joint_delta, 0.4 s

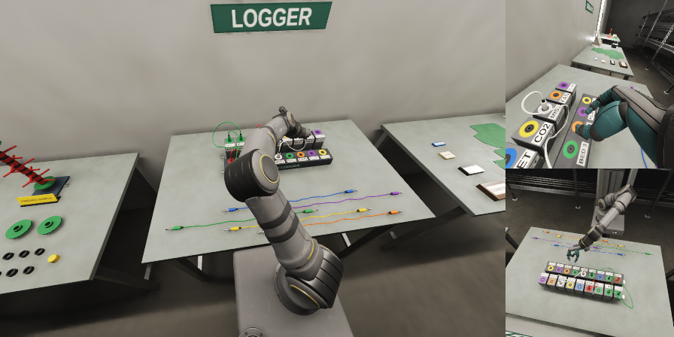R joints -45 45 -69 96 7 34 103, 579 -148 1044, 55 -5 -83, -17 -98 -5, 14, tips 13 21 105, 13 58 105, 5 36 62. Torso joints 578. Base. Camera 16 147 1545, 63 -10 -77, -16 -99 0

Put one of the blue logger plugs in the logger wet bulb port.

R412555459463541737686501t500500500i500500500m500500499 B500500500
